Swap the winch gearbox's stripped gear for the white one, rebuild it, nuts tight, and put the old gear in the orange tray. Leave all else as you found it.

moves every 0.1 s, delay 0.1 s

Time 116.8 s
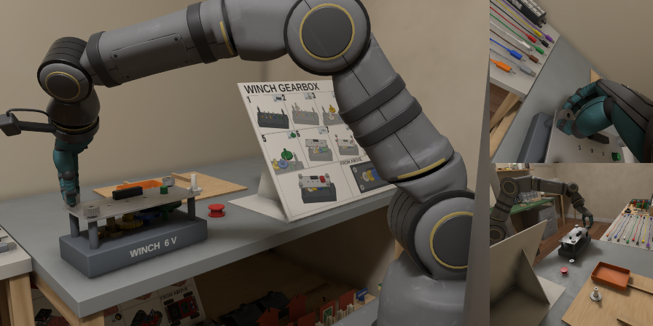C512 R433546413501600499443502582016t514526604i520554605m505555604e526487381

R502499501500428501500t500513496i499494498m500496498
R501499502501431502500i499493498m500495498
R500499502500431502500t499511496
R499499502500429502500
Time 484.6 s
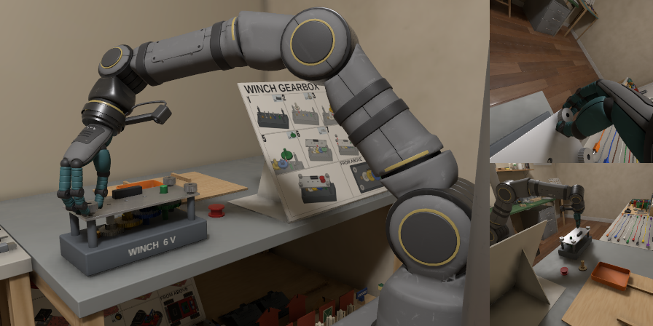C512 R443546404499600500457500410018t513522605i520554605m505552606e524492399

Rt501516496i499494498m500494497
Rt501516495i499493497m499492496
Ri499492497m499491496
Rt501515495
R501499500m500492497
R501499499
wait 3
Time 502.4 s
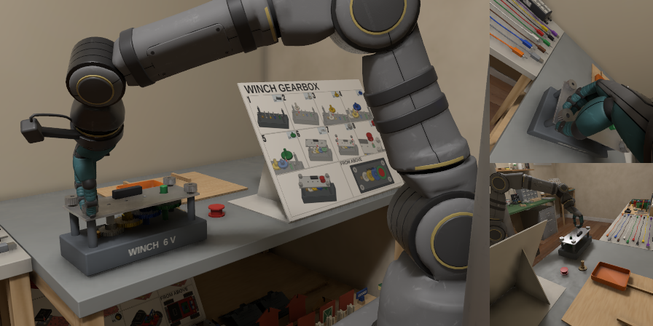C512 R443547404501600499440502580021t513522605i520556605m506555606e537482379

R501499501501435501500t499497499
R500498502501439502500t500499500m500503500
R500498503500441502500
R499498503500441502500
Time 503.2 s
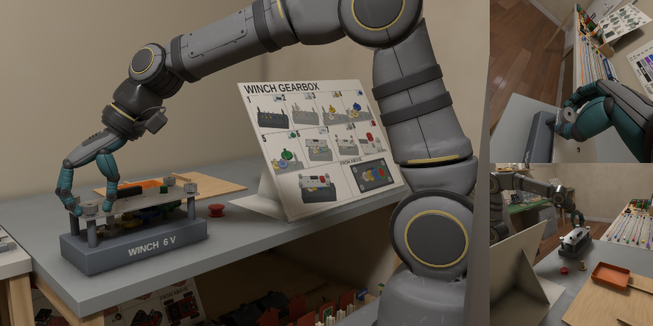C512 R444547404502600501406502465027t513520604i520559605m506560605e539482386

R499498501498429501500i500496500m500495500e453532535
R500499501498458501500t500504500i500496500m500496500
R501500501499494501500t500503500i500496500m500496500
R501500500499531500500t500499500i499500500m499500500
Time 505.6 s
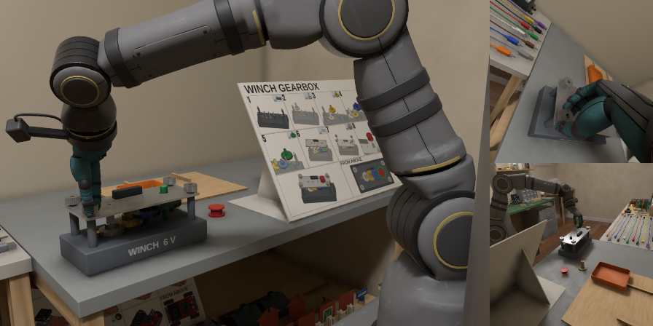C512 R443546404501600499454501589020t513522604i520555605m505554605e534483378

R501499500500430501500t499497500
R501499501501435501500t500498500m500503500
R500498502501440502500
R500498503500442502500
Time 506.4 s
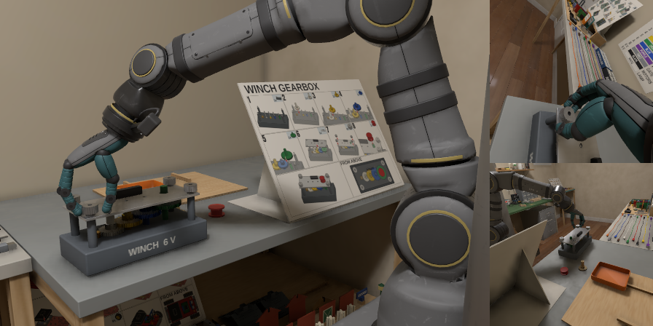C512 R444547404502600501404502471026t513520604i520559605m506559605e539482387

R499498501498425501500t500505500i500496500m500495500
R500499501498430501500t500505500i500496500m500495500
R501500502498451501500t500504500i500496500m500495500
Rt500499500i500496500m500499500
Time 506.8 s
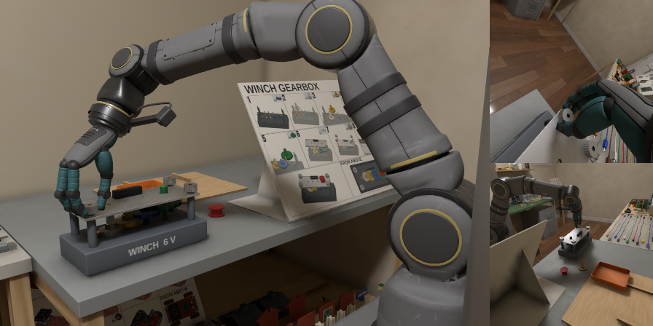C512 R443546404500600501445501417018t513524605i520555605m505554605e528488395

R501500501t500501499i499500500m500499499
R501500501499497500500t500508498i499498499m500496498
Rt501514496i499495498m500493497
Rt501516495i499492498m499491497
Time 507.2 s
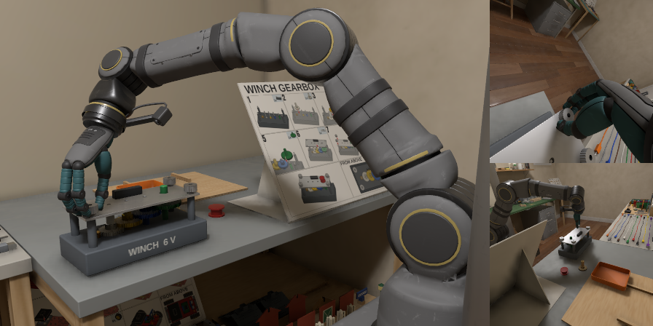C512 R443546404500600500457500410016t513525604i520554605m506554605e524492399

hold
R500499500500508500500e504495493
R500499500500520500500m500492497
R500499500500538500500t500514496i499494498
R500499501500555500500t500510497i500496499m500495498
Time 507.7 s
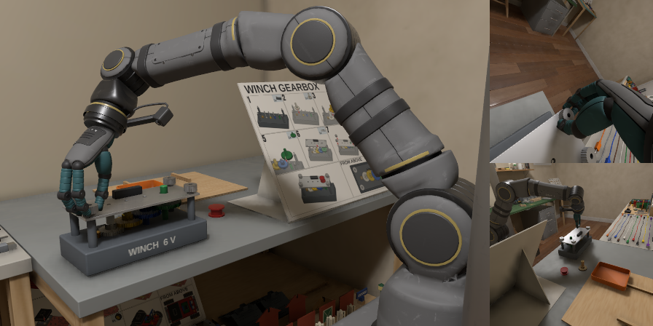C512 R443546404500600500447500415015t513526604i520553605m505553605e527489396

R500499501500567500500m500495498
R501499501500573500500t500511497
R501499501500571500500t500513496i499495498m500494497
R501499501500565501500t501514496i499494498m500493497
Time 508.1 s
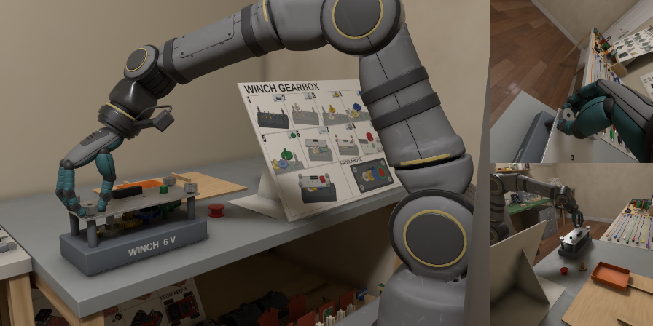C512 R443547404501600500408501461015t513525604i520553605m505553605e537483388

R501499501501560501500t502515496i498493498m500492497
R500499501501557501500
R500499501501556501500t501513496
R499499501501558501500
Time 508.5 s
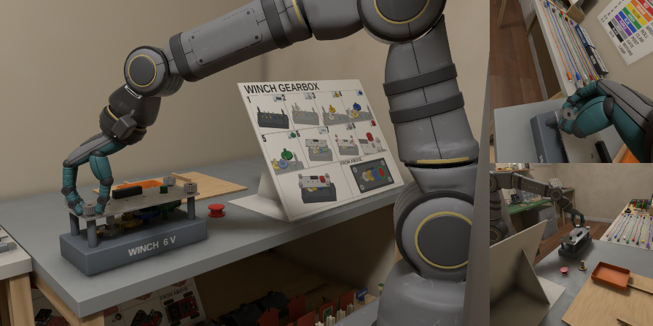C512 R444547403501600499404502529015t513527604i520554605m505554605e543480381

R499499502501564501500
R499499502502571500500
R500499503502575500500
R500499502502572500500
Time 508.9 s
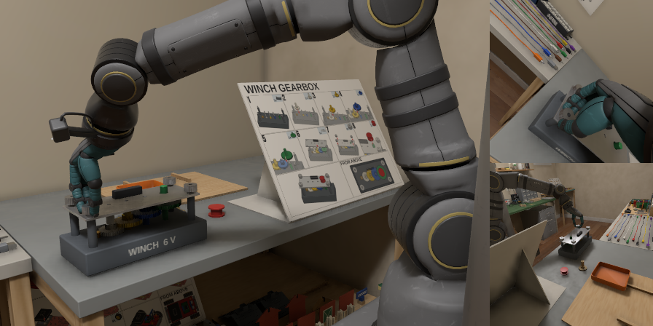C512 R443547403500600498452502588015t512526604i520554605m505554605e533483378

R501499502502562500500t502515495
R501499501502538499500t501509497i499496498m500495498
R501499502501498499500t500502500i500499500m500499500
R501499502501462499500t500499500i500501500m500501500
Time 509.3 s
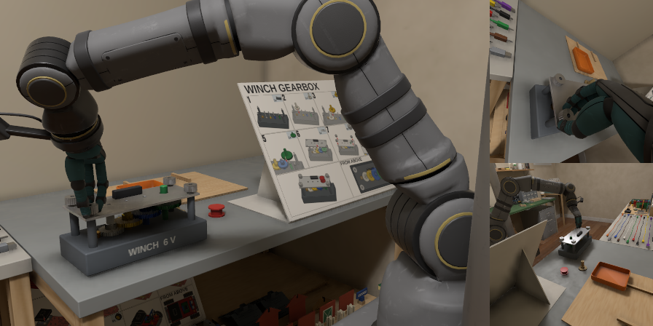C512 R443547404499600500511500599016t512525604i520553605m505553605e522489376

R502499501500438499500i500502500m500502500
R502499501500429500500t500499500i500503500m500503500
R502499500500427500500t500499499i500504500m500503500
R501499500500429501500t500497499i500504500m500504500
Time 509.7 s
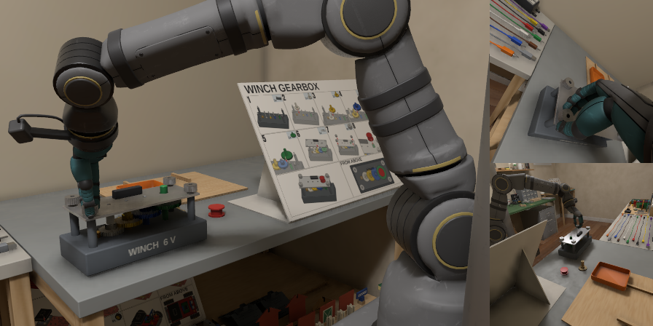C512 R443547404501600499451501587021t512522605i520555605m505556605e537482379

R501499501501434501500t500497500
R500498502501438501500
R500498503501441501500
R499498503500441502500
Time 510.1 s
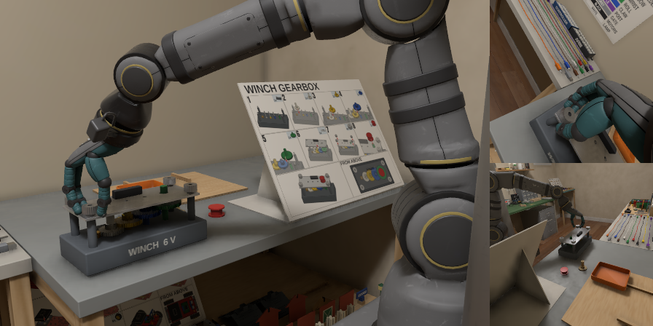C512 R444547403502600500406502533027t512519604i520559605m505559605e543480381

R499498502499439502500
R498498502499435502500
R498498501498429502500t500503500i500499500m500498500
R498498501498425501500t500506500i500496500m500495500e456526536
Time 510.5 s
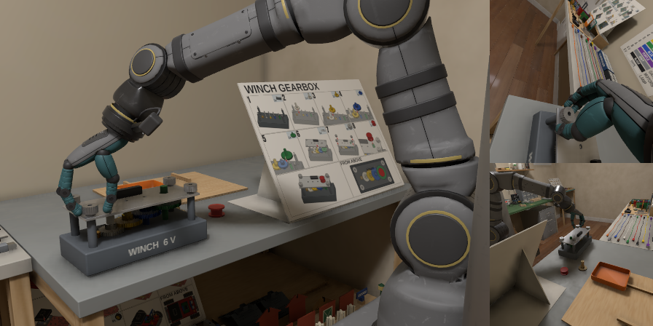C512 R444547404502600501405502467027t512519605i520559605m505559605e537483389

R499499501498427501500t500506500
R500499501498454501500t500505500i500496500m500495500
R501500501498490501500t501500500i500496500m500495500
R501500500499527501500t500501499i500500501m500499499
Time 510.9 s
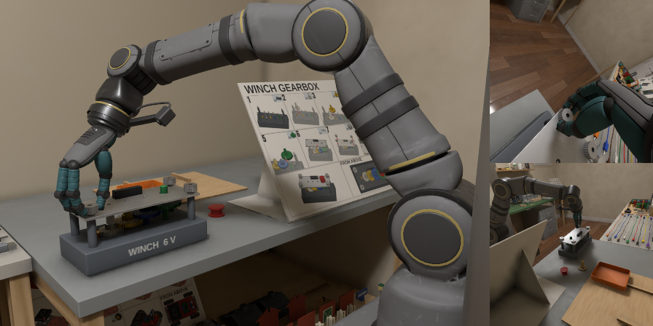C512 R443546404500600501447501415018t512524605i520555605m505554606e526490396

R501500500500553500500t501507498i500498500m500498499
R501500501500568500500t501514496i499496498m500495497
R502499501500573500500t502518494i499493497m500493497
R502499501500570501500t503516495m500493497
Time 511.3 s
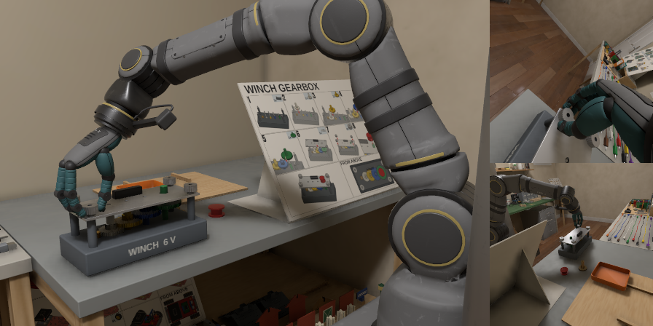C512 R443547404501600501411501455016t511525604i520554605m505553605e537483387

R501498500500565501500
R500498500500560502500i499492498m500492497
R500498499500557502500
R499498500501556502500
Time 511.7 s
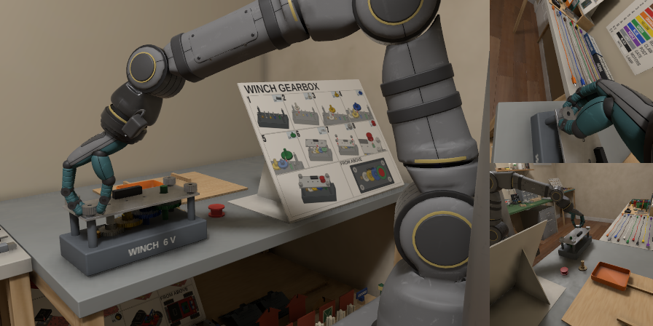C512 R444547404502600500401502517015t512527604i520555605m505554605e542480382

R499498500501560501500
R499498501501566501500
R499498501502572501500
R499498502502575501500
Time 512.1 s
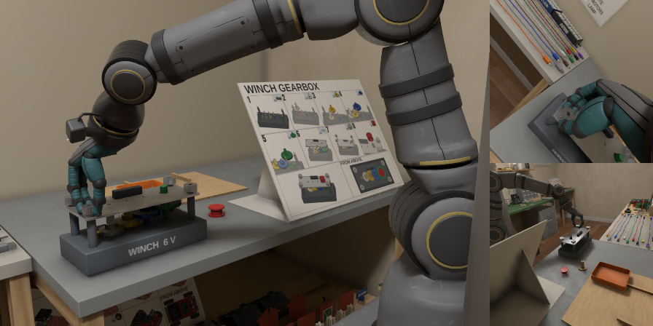C512 R444547404501600498438502579015t512527604i521555605m506553605e536482378

R499498501502571500500
R499498501502560500500
R500498501502530500500t502508498i499497499m500497499
R500498502501490500500t501500500i500501500m500501500
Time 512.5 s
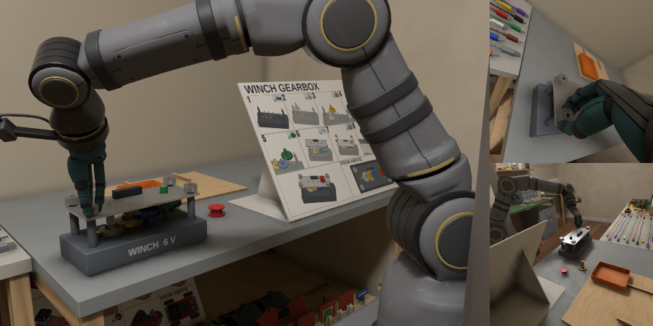C512 R443547404500600499507501600015t511525604i520553605m506553605e521489375

R500498502500455500500t501500500i500502500
R500498501500435500500t501499500i500502500m500502500
R501499501500428500500t500499500i500503500m500502500
R502499500500428500500t500499499i500503500m500503500
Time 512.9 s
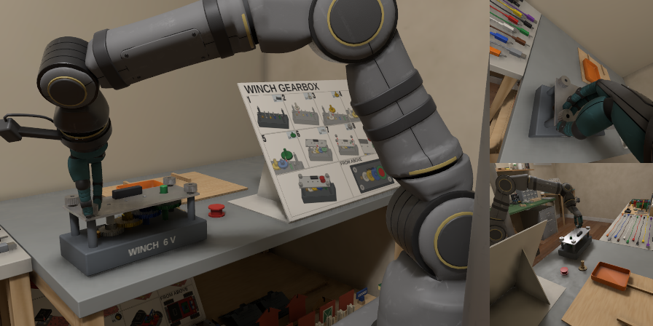C512 R443546404500600499475501597019t512523605i520555605m506554605e530485377

R502499500500430501500t500498499m500503500
R501499501500435501500t500498500m500503500
R500498502500440502500i500501500
R499498503500442502500
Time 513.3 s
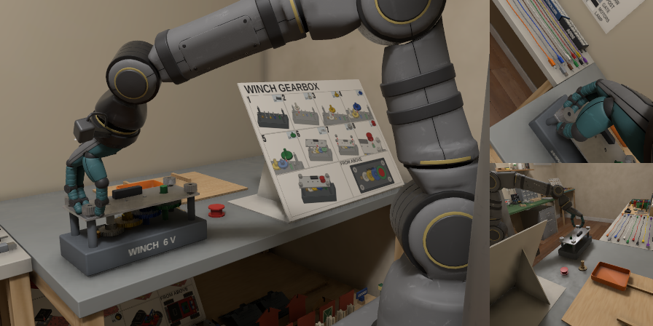C512 R444547403502600499410502544025t512521604i520558605m506558605e543480381

R499498503500441502500
R498498502500439502500
R498498501499433502500t501499500
R498498500498429502500t501504500i500498500m500497500
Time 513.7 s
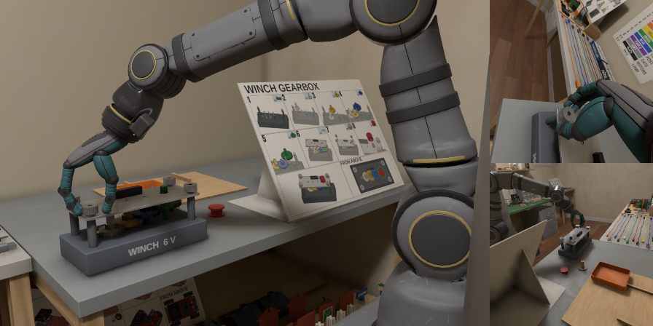C512 R444547404502600501402502482026t512520604i520559605m506559605e539482386

R499498501498425501500t501505500i500496500m500495500e455528537
R500499501498429501500t500505500
R500500501498448501500t500504500i500496500m500495500
R501500501t500499500i500496500m499500500
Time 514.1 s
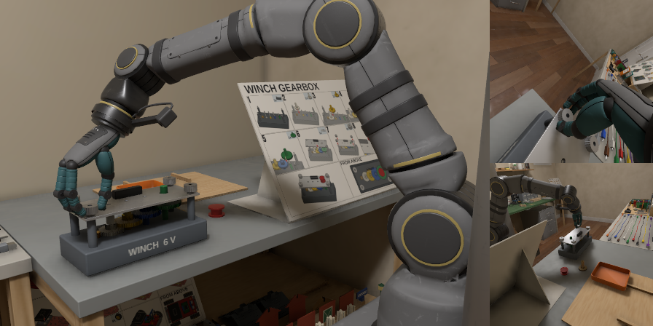C512 R443546404501600502436502423019t513524605i520556605m506555605e529488395

Ri500498500m500501500
Rt500507498i499498499m500497499
Rt501513497i499495499m500493498
hold
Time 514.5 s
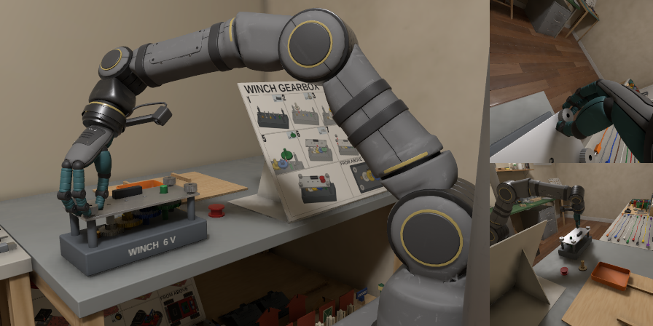C512 R443546404500600500457500410018t513524604i520554605m505555605e523492398

Ri499495498
Ri499495498
R500499501500503500500
R500499501500512500500
R500499501500526500500
R500499500500542500500
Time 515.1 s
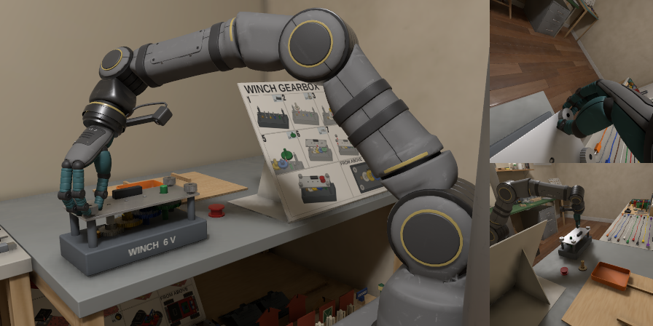C512 R443546404500600500455500411016t513526604i520554605m505554606e524492398

R501499500500554500500
R501499501500561500500
R501499501500559501500t500512497
R500499501500547501500t501513496i499495499m500493497
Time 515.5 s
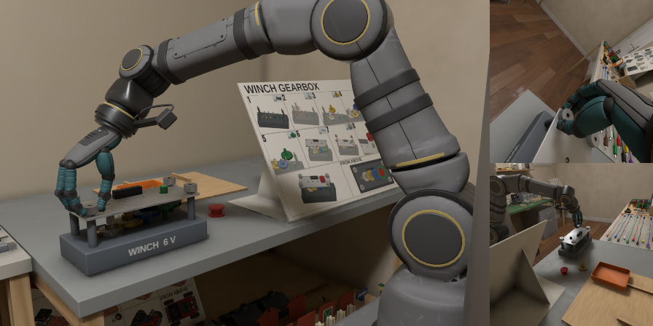C512 R443546404501600500416501445016t513525605i520553605m505553605e534485390

R500499501500534501500
R500499501500525501500t502511496m500493497
R500499501500521501500
R500499501500520501500t503513496m499493497
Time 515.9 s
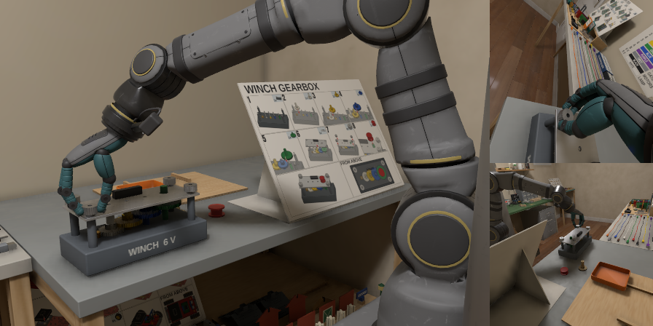C512 R443546404500600500400500490016t511525604i520553605m506554605e541481384

R500499501500520500500t504512497
R500499501500519500500
R500499501500519500500t505513496i499495498
R500499501500519500500t505515495i499494498m500493497
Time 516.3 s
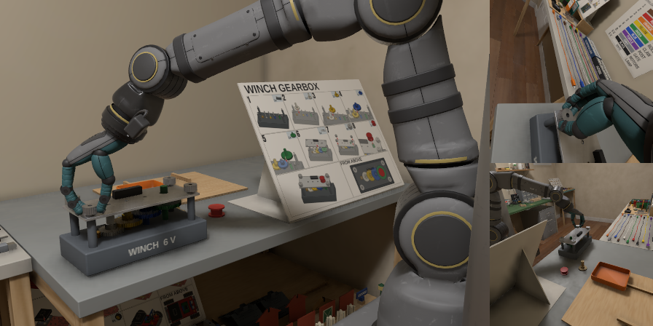C512 R443546404500600500400500509015t511525604i520553605m505553605e543481382

R500499500500519500500t506516495i498493498
R500499500500519500500
R500499500500518500500
R500499500500518500500
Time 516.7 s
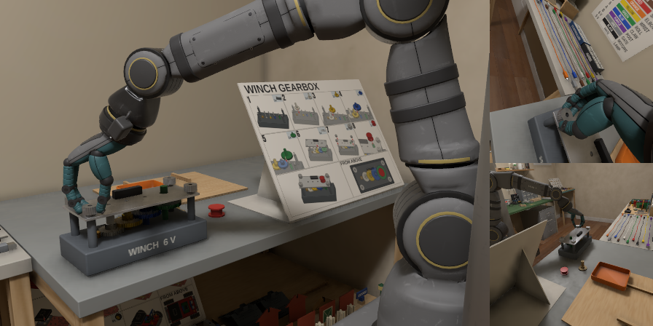C512 R443546404500600500404500530015t510526604i520553605m506552605e543480381

R500500501500500500500
hold
Rt508516495
hold
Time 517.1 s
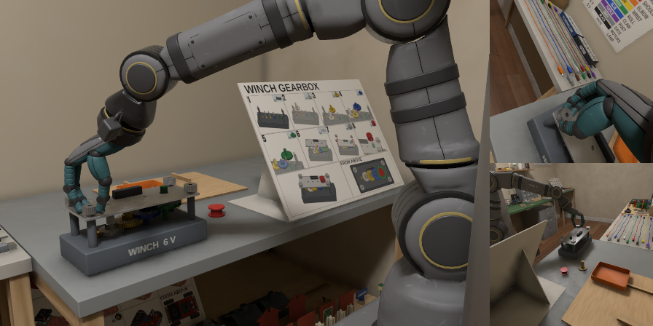C512 R443546404500600500406500535014t510526604i520554605m506552604e543480381

R500499500
Rt507515495m499495498
Rt504507498i500496499m500498499
R500499499t500499500i500501500m501500500
Rm500501500
R500500499t500499500i499502500m500502500
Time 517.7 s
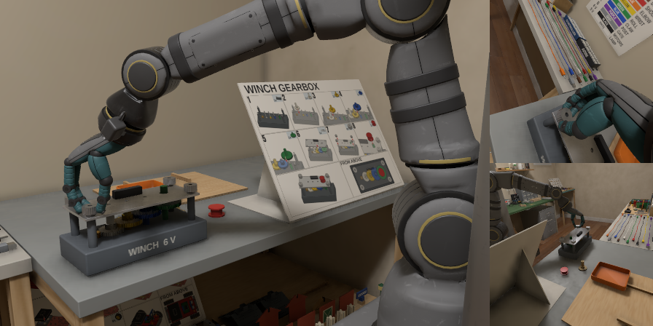C512 R443546404500600500406500534017t510524604i520555605m506552605e543480381

Rt501498500i500502500m500502500
R500500500t501497500i500503500m500503500
Rt501496500m500503500
Rt500498500i500502500
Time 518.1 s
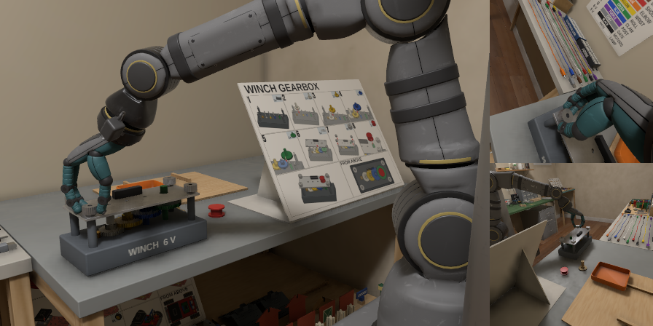C512 R443546404500600500406500534022t511522604i520557605m506555605e543480381

Rt501499500m500502500
Rm500502500
hold
Rt501499500
hold
R500500502
hold
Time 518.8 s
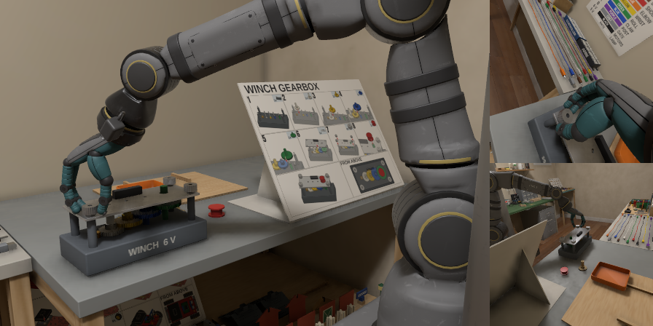C512 R443546404500600500406500534027t512519604i520559605m506559605e543480381

hold
hold
R501500501500497500500
R501500501500483500500
R501500500500466500500
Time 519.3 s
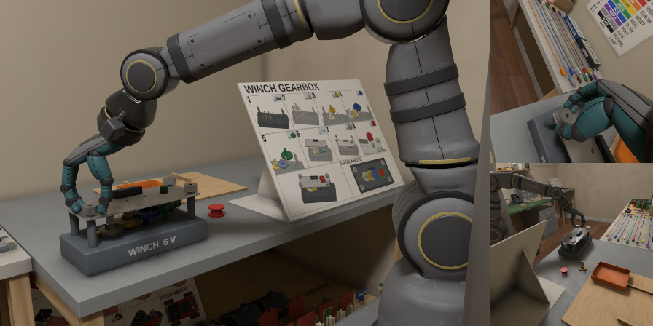C512 R443546404500600500406500534027t512519604i520559605m506559605e543480381

R500500501500451500500
R500499501499441500500
R499498501499435501500
R499498500499432501500i500499500
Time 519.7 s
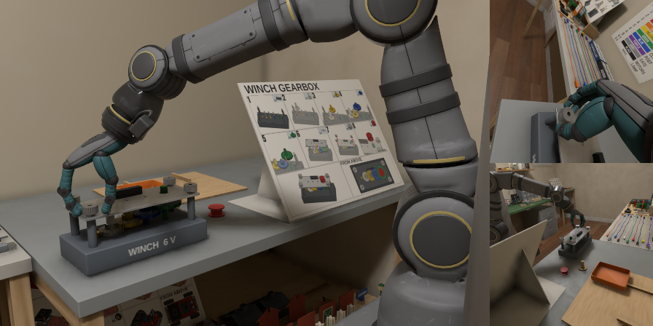C512 R444547404502600501400502491027t512519604i520559605m506559605e541481384

R499498500498432501500t500505500i500495500m500496500
R500499500498432501500
R501499501498445501500i500495500m500496500
R502500501499465500500t500501500i500495500m500496500
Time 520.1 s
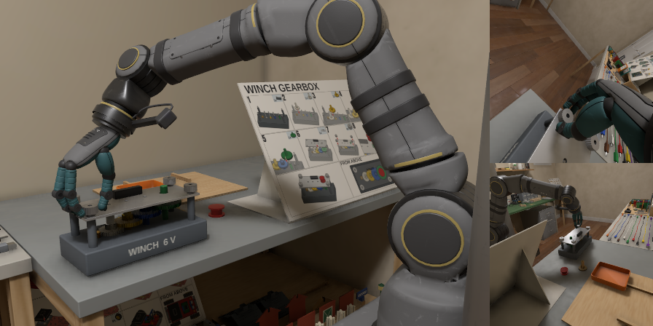C512 R443546404500600501439501420020t512523604i520555605m506555605e526490397

Rt500499500i500498500m500496500
Rm500500501
R501500501t501506499i499496499m500498499
Rt501513497i499493498m500495498
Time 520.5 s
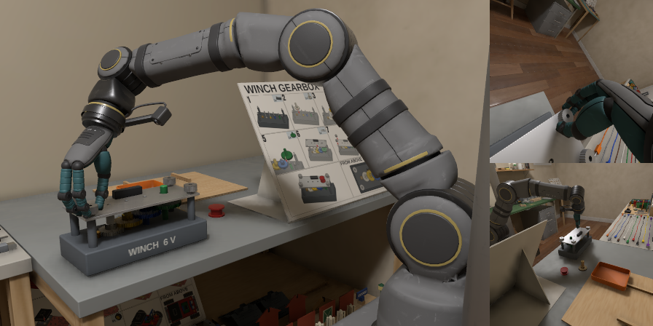C512 R443546404500600500458500409019t512522604i520553606m506554606e523493399

Rt502516495i499491497m499493497
R501499501500502500500i499491497
R500499501500512500500t501515496i498490497m499492497
R500499501500526501500i498490497m500492497
R500499501500545500500
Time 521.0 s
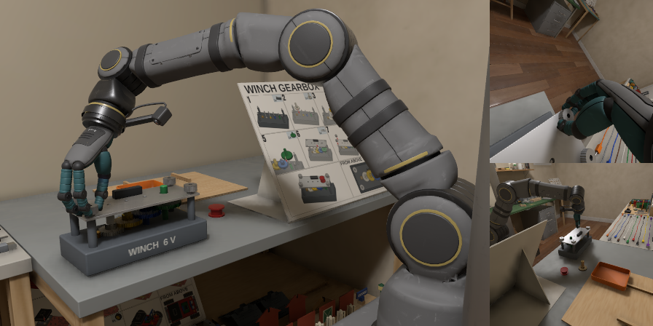C512 R443547404500600500453500412015t513525604i520552606m505553605e525491397

R500499502500559500500t502515495m500493497
R500500502500569500500
R501500503500571501500
R501500502501568501500t507515495
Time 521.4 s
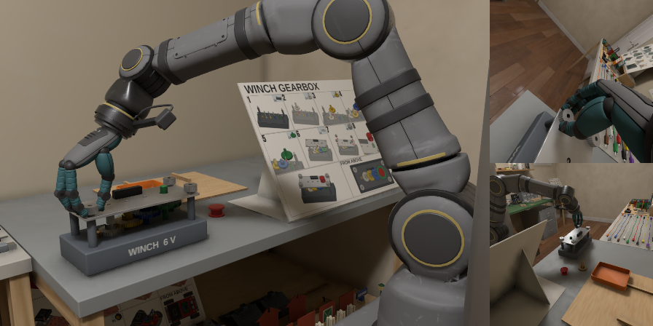C512 R443547404502600500410501457014t508525604i521551606m505553605e537483388

R501499502501562501500
R500499500500483500500t510513496i497489496
hold
hold
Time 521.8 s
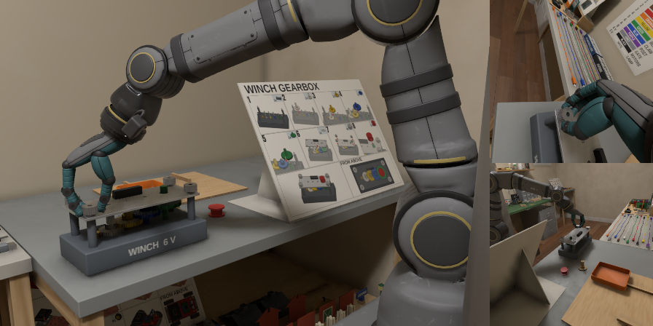C512 R444547404503600501400503505013t508528603i521554606m505552605e540481384

hold
R500499498499488502500t507512496i498485495m500496498
R500499497t503507498i499492497m500498499
R500498496t499501500i500499500m500501500
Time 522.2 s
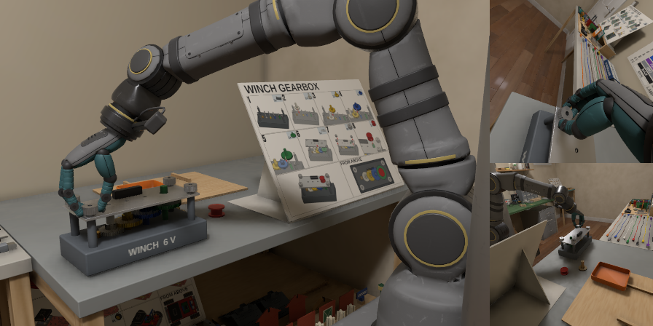C512 R443547405501600500404501471013t512526604i520554606m505550604e538482387

R501497495t499500500i500501500m500502500
Rt499500500i500502500m500502500
Rt501499500i500503500m500502500
Rt501499500i500504500m500502500
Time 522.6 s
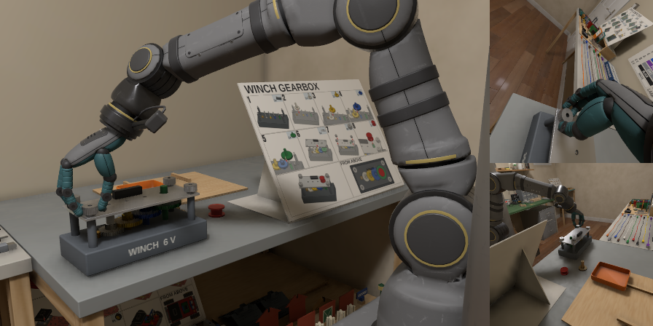C512 R443546404501600500404501471018t510524604i520555606m505553604e538482387

Rt502493500i499507500m500507500
Rt502492500m501508500
Rt502494500i500503499
Rt501498500i500500499m501502500
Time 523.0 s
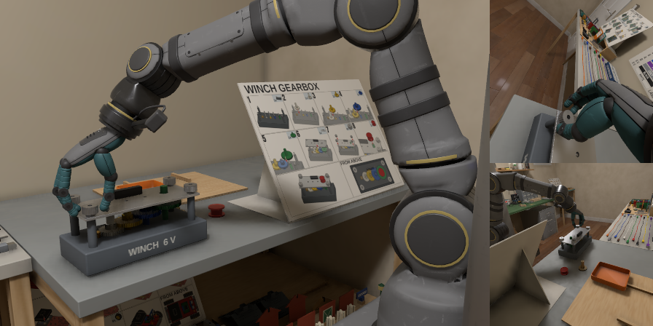C512 R443546403502600500405502470030t512518604i520562606m505560605e538482387

R500499501t500499500i500501499m500502500
R501495502t500494500i500506500m500507500
R502489504500501500500
R508482512500505500500
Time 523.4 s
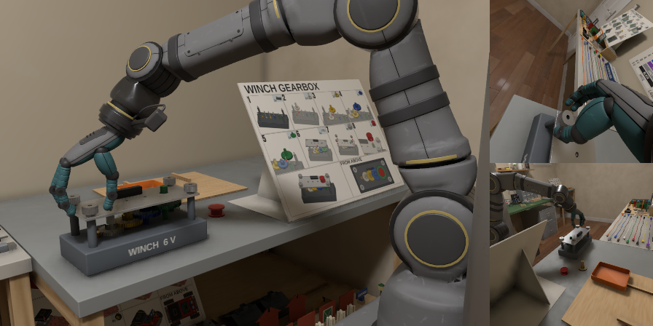C512 R443545403502600500405502470042t512512604i520567605m505567605e538482387

R515476523500511500500i500502500
R524477537500521500500
R531480549500530500500
R536487556500537500500
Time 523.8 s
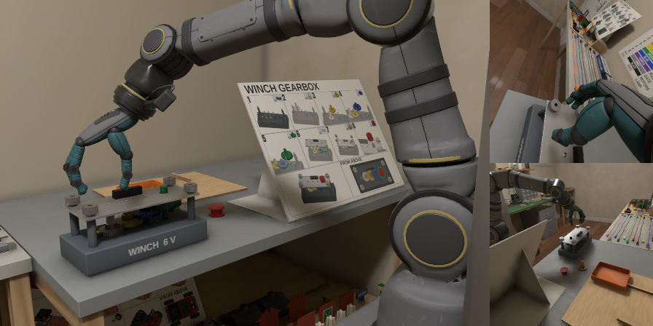C512 R448539411502600500401502483046t512510604i520568605m506569605e542481386

R539493560500541501500
R540499561500543501500
R540504561500543501500
R539509561501543500500
